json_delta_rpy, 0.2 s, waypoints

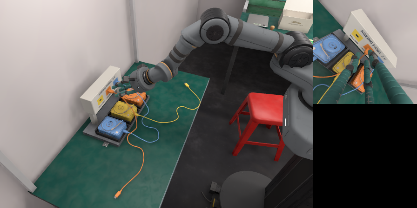R 834 52 188, 79 3 -61, 61 3 79, 31. Camera 373 676 880, 27 -64 -72, -92 -39 -1

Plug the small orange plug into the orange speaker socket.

{"arm": {"position": {"x": -43.1, "y": 23.1, "z": 4.3}, "rotation": {"roll": -0.2, "pitch": 0.4, "yaw": 6.9}, "grip": 0.21}}
